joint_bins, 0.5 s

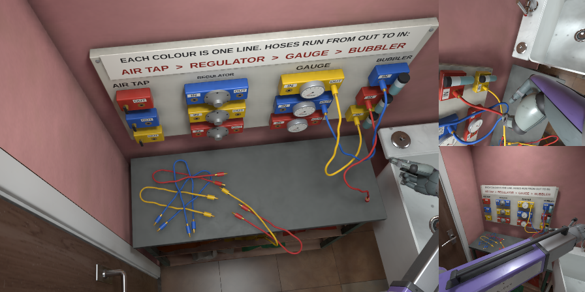R joints 55 95 139 47 -83 60, 580 -425 299, 68 71 -20, 27 -49 -83, 9, tips 15 27 122, 15 68 123, 6 36 87, -8 31 78, -19 32 70. Torso joints 687. Base. Camera 327 128 1277, 38 -9 -92, -24 -97 0

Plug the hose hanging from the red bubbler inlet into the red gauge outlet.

132 116 100 127 148 44 25 128 128 128 128 128 128 128 128 128 128 128 128 128 128 128 128 128 128 128
